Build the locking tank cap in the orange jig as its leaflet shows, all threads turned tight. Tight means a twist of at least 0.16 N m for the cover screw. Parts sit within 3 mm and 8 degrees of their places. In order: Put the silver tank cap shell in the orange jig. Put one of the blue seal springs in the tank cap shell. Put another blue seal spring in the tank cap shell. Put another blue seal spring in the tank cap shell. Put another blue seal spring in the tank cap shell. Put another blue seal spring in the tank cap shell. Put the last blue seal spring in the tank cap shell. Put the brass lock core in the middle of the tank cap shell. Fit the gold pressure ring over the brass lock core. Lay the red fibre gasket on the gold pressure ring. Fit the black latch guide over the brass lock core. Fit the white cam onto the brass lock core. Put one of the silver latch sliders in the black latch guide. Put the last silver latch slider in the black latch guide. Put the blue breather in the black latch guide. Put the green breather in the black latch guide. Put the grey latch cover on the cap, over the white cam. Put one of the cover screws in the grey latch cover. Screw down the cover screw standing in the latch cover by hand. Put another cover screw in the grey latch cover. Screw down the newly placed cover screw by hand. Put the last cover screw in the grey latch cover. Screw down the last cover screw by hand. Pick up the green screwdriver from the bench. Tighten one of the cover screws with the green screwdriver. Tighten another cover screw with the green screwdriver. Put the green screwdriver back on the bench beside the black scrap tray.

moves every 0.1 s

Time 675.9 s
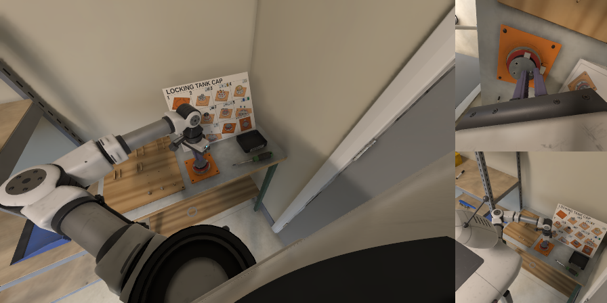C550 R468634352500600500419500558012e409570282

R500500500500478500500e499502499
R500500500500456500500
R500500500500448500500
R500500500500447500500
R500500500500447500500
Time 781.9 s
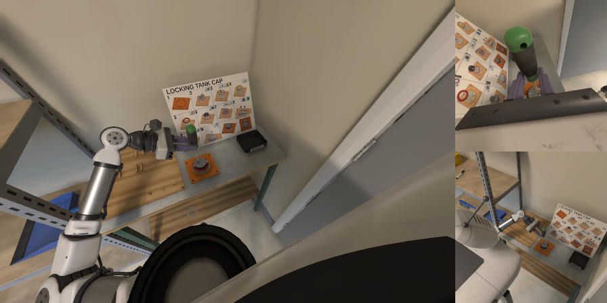C550 R470602344582545536539501408027e411616244

R499500501500489500500
R499500501500490500500
R500500501500492499500
R500500500500494500500
R500500500500497500500
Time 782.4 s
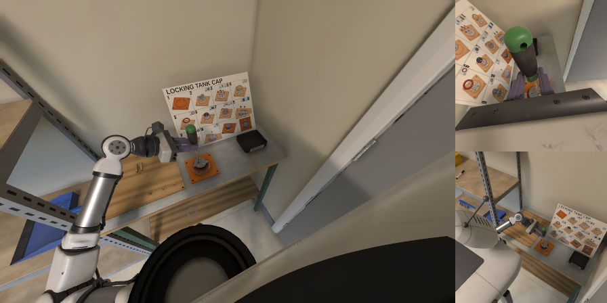C550 R470602345576545547553501415027e412617238

hold
hold
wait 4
R505501501
R510501501501499499500
R511501501
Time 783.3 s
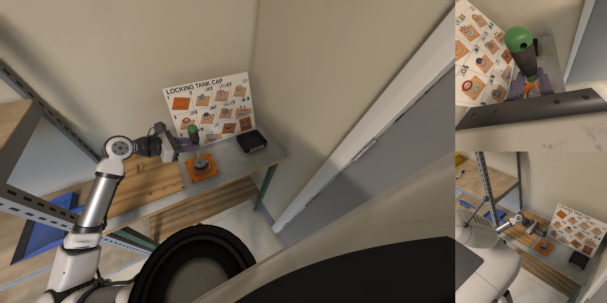C550 R472602345576544548553501415027e412617238

R509502501
R506504501
R502505500
R500505500
R500505500500501500500
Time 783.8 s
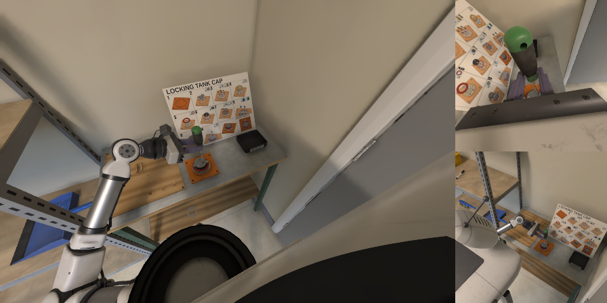C550 R474604346576543549553501415027e413619238

R500504500500507500500
R500502500500514500500
R500502500500517500500
R501502500500517500500
R501502500500517501500
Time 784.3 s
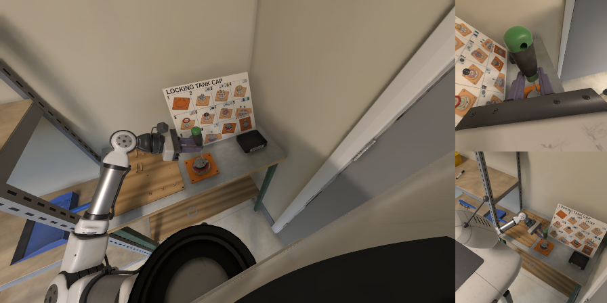C550 R474605345585542531534501406027e412618246

R501502500500518501500
R501502500500517500500
R501501500500517500500
R501501500501517500500
R501501500501516500500
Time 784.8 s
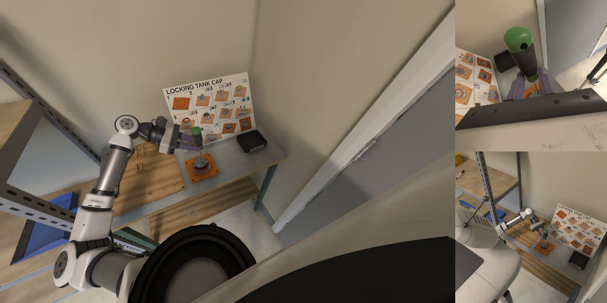C550 R474605345590543503503501400027e411613260

R501501500501510500500
hold
R501501499500502500500
hold
hold
R501501500500501500500
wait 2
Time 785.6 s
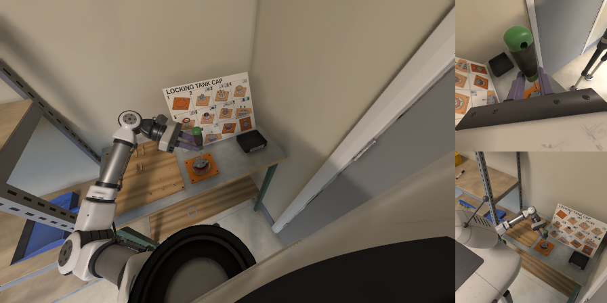C550 R474605345590543495494501400027e411612264

R501501500500508500500
R501501500500513500500
R501501500500511500500
hold
hold
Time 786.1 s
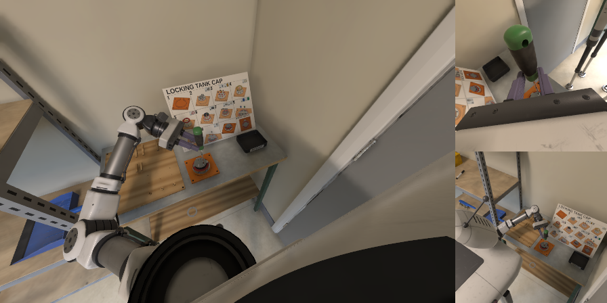C550 R474605345589543484482501402026e412610270

hold
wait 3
R500501500500498500500
R500499500500495500500
R501494500500495500500
R501488500500497501500
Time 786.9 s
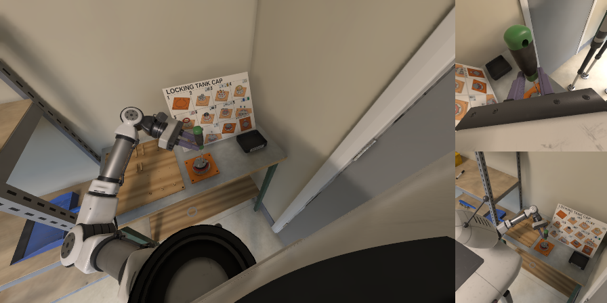C550 R474603345590543489488501401026e411611267

R504486501501498503500
R509487502501498507500
R516491504501497511500
R521495505501496515500
R524500506501495517500
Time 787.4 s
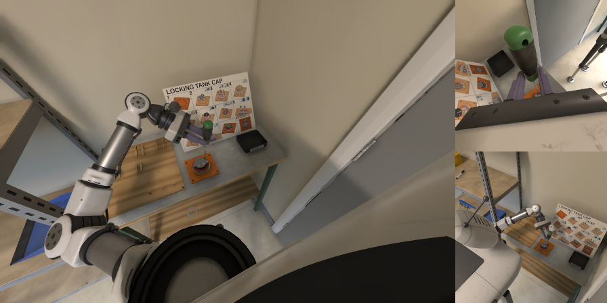C550 R482598347580560495493501400026e409601271

R525503506501495518500
R524505506501495518500
R524506506501495518500
R525508506500495518500
R525509506499495518500
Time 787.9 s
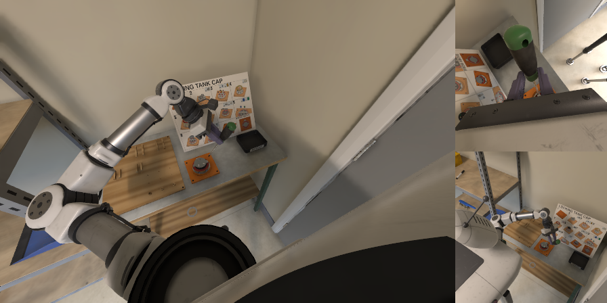C550 R495602350556583502502501400026e409584280

R525510506499495519500
R525510506499495519500
R525511506499495518500
R525513506499495518500
R525514506498495518500
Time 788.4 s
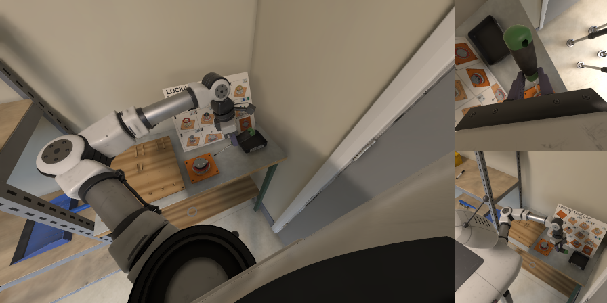C550 R508609353524597503511501401026e419564298

R525514506498495518500
R525515507498495518500
R525516506497495518500
R526517506496495518500
R526518506496495518500
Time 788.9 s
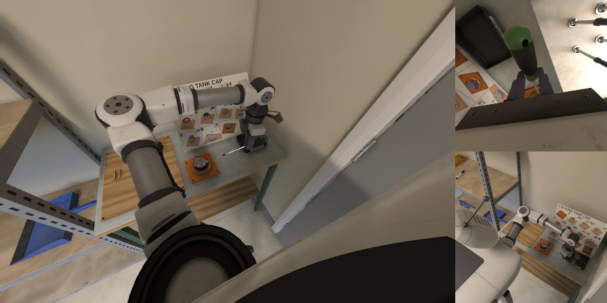C550 R522618357490599498521500402026e443552318

R526522506496495518500
R525527506496495517500
R521535505496496514500
R516541504497497511500
R509539502499498506500
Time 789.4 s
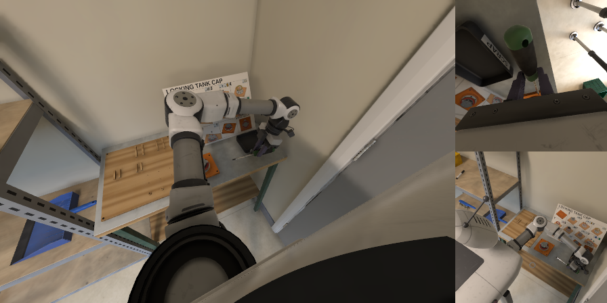C550 R533635359464593489528500404026e471558332

R504531501500500502500
R501519500
R500510500500500500500
R499504500
R500501500
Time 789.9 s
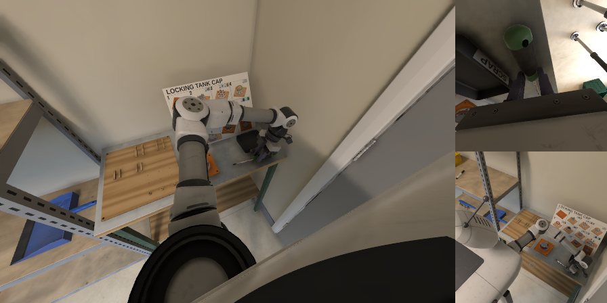C550 R533643360464593489528500404026e474563334

R500500500
hold
hold
R500500500500500500510
R500500500500500500508
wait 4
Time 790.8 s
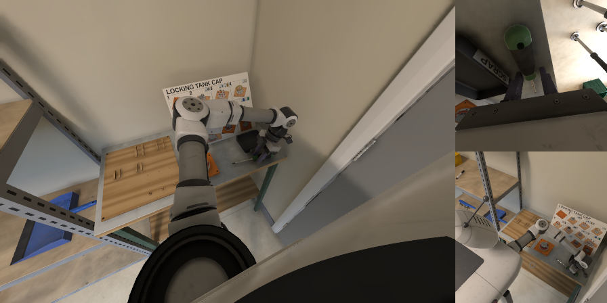C550 R533643360464593489528500404034e474563334

hold
hold
R500493500
R500484500
R500475499
R500468498
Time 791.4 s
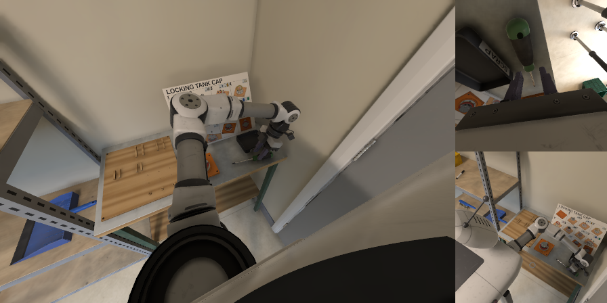C550 R533635359464593489528500404034e473560333

R498464496
R496464492
R493465487
R492468485
R494476488
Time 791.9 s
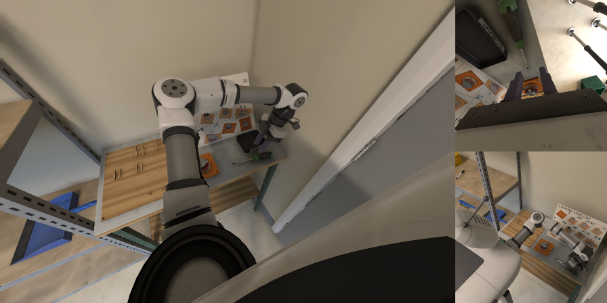C550 R530617354464593490528500404034e468549329

R496486492
R498494496
R499498499
hold
hold
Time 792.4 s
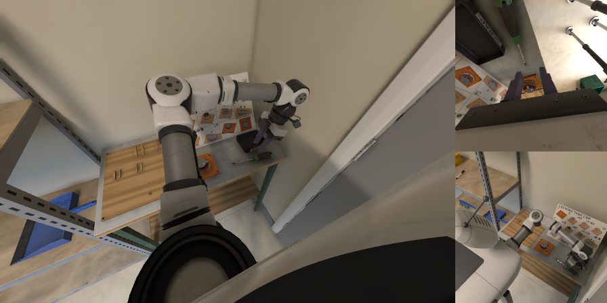C550 R529614352464593489528500404034e467546327

hold
hold
hold
hold
hold
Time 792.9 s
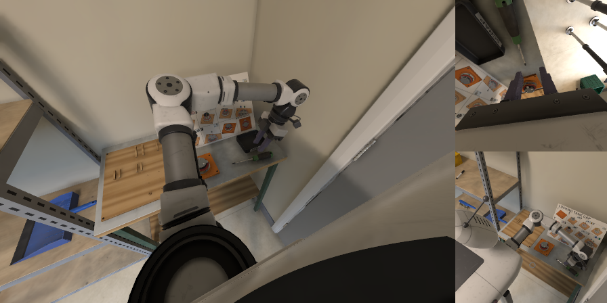C550 R529614352464593489528500404034e467546328

done
